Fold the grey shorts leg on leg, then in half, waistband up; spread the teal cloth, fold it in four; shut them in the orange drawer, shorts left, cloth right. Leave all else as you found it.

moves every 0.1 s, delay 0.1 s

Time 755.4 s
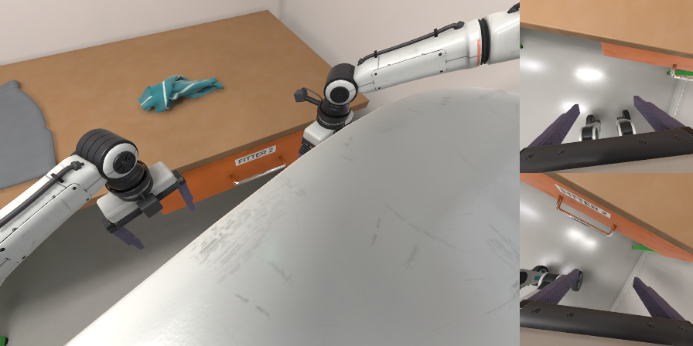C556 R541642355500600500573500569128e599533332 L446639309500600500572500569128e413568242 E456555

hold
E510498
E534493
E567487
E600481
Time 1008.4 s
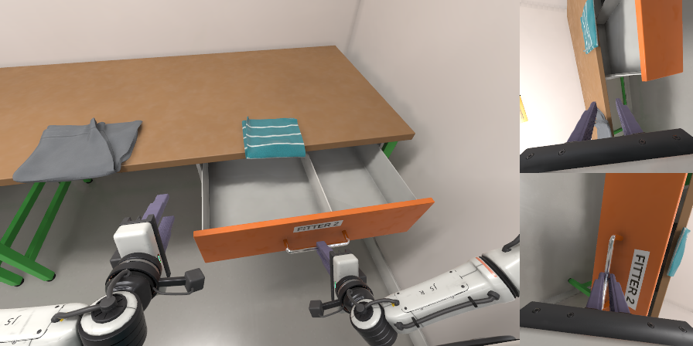C549 R544666328489560580491420559012e607577286 L450614326487543589506590458044e385575256 E491549

R498502491
R498502491497498501500
R498502491
R498502491
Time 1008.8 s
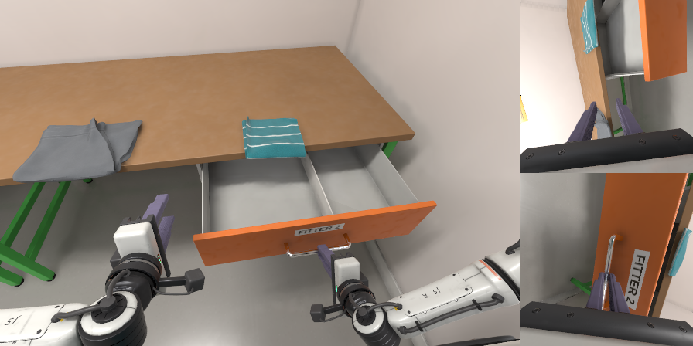C549 R544666325490561578490421560012e608577285 L450614326487543589506590458044e385575255 E491549

R497502491498499500500
R498502491497498500500
R498502491
R498502491
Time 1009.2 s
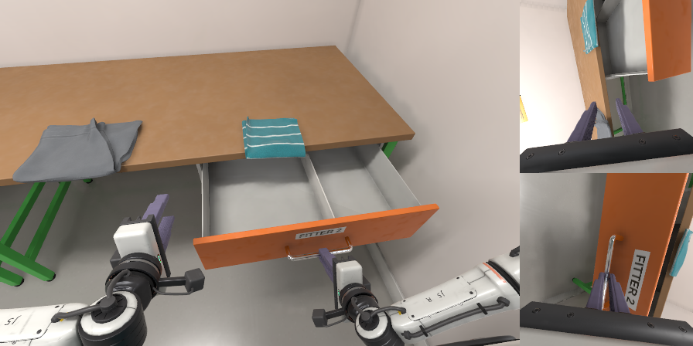C549 R545666322489563577490422562012e609577285 L450614326487543589506590458044e385575256 E491549

R498502491498499500500
R498502491497499500500
R498502491497498500500
R498502491497498500500
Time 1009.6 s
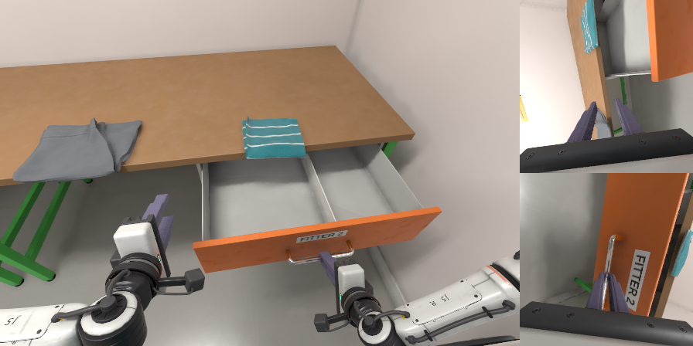C549 R545666320489564576490423563012e610577284 L450614326487543589506590458044e385575256 E491549

R498502491
R498502491498498500500
R498502491
R498502491497498499500
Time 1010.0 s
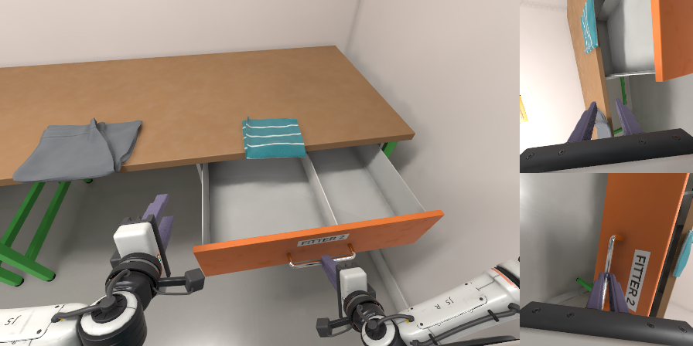C549 R545666318489565575489424564012e611577283 L450614326487543589506590458044e385575256 E491549

R498502491
R498502491497498500500
R498502491497497500500
R498502491
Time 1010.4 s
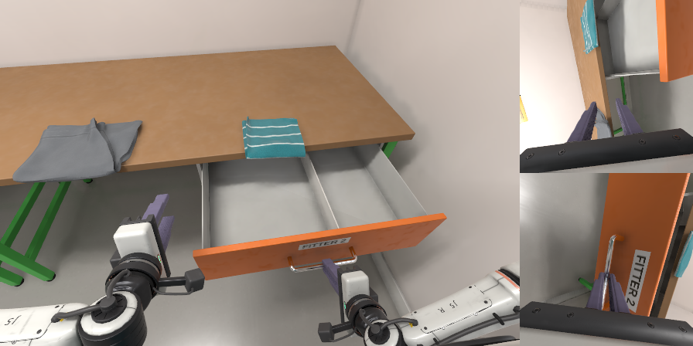C549 R546666315489567574489425566012e611577283 L450614326487543589506590458044e385575256 E491549

R498502491498498499500
R499502491498498499500
R499502491497498499500
R499502491
